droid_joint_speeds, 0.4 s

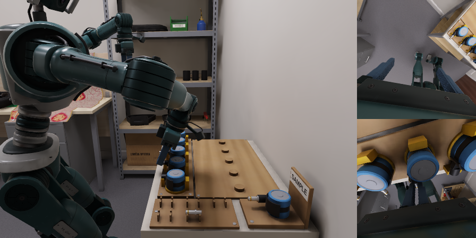R joints 78 58 -101 111 -80 78 -105, 328 -219 40, -36 17 -92, -42 -91 0, 9. L joints 116 59 -89 125 115 -101 69, 330 218 301, 0 0 -100, 0 -100 0, 110. Torso joints 398. Base. Camera 104 -908 387, 37 89 -28, 92 -39 -2

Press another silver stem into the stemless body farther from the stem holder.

[0.00, -0.02, 0.01, -0.08, 0.01, 0.01, -0.06, 1.00, 0.00, -0.01, 0.00, -0.01, 0.00, 0.00, 0.00, 0.00, 0.000, -0.001, 0.000, 0.000]
